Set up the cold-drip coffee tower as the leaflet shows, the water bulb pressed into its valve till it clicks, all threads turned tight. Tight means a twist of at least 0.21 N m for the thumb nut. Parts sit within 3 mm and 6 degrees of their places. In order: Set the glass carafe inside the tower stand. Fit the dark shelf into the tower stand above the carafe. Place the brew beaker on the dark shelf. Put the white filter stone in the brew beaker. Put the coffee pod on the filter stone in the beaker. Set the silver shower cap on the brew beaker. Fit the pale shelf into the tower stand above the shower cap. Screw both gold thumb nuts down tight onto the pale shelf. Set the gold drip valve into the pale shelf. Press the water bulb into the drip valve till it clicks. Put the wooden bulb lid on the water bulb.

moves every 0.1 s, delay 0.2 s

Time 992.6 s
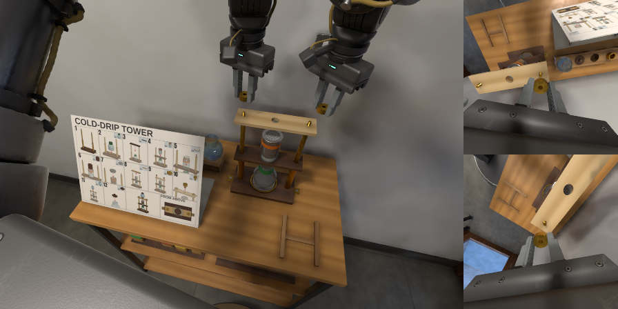C550 R552584355500600500441500581026e569506293 L508583366500600500421500561026e453502338 E521549

hold
hold
hold
R499499500 L499505499
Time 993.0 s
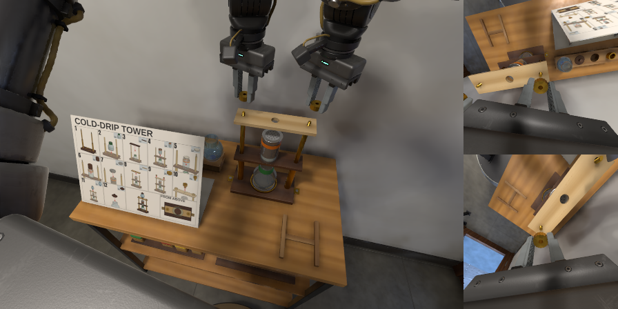C550 R550583356500600500439500579026e567506293 L508583366500600500421500561026e453502338 E521549

L499511498
L500516498
L500516499
L500514499
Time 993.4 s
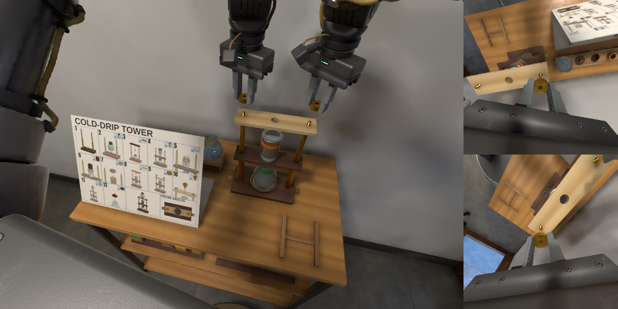C550 R550583356500600500439500579026e567506293 L508585365500600500420500561026e453504339 E521549

L500513499
L500512499
L499511499
L500507500
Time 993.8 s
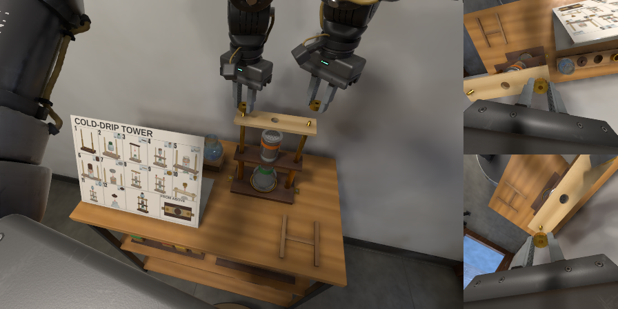C550 R550583356500600500439500579026e567506293 L508592365500600500421500561026e452508341 E521549

L500507500500500500500
hold
hold
L500504500
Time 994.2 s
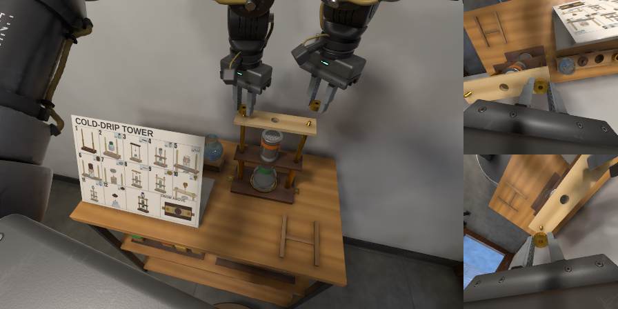C550 R550583356500600500439500579026e567506294 L508593365500600501421500561026e452508342 E521549

L500501500
L500498500
L500496500
L500496501
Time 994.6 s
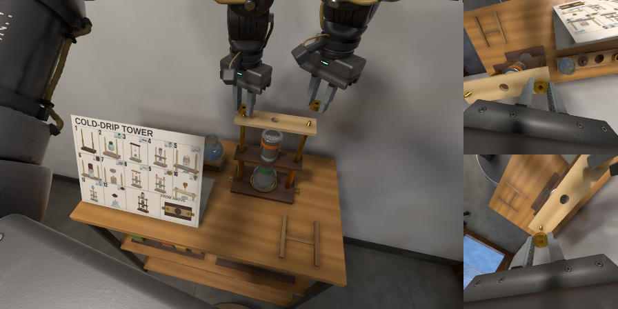C550 R550583356500600500439500579026e567506293 L508593365500600500421500561026e452508342 E521549

hold
L500501500
L501505500
L501507500
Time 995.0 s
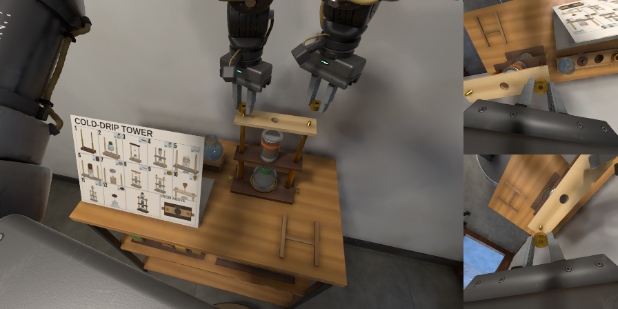C550 R550583356500600500439500579026e567506293 L508592365500600500420500561026e452508341 E521549

L500506500
L500503500
hold
hold
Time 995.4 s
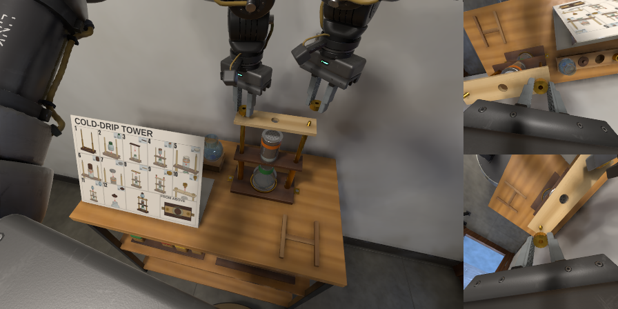C550 R550583356500600500439500579026e567506293 L508594365500600500421500561027e452509342 E521549

R500506499
R500512499
R499516498
R499516498
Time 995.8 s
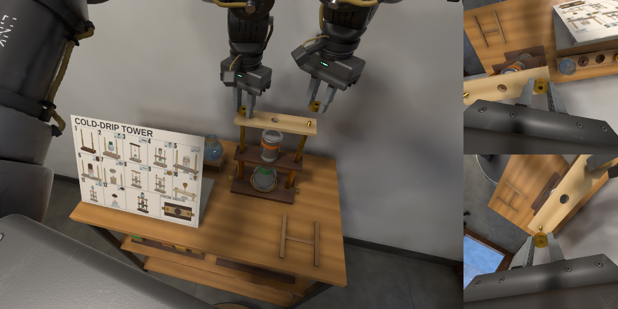C550 R550585356500600500439500579026e568507293 L508594365500600500421500561026e452509342 E521549

R499515498
R500514499500499500500
R500513500
R500511500
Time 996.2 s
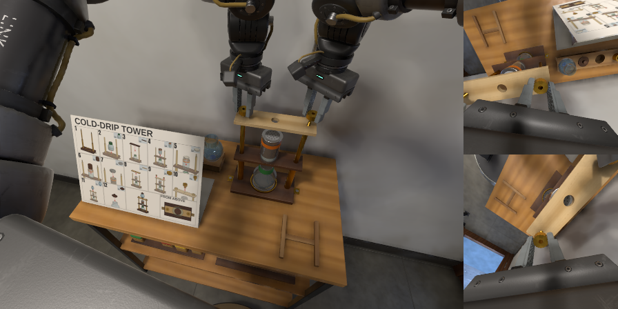C550 R549592355500600500439500579026e570510295 L508594365500600500421500561026e452509342 E521549

R500507500
hold
hold
R500504500
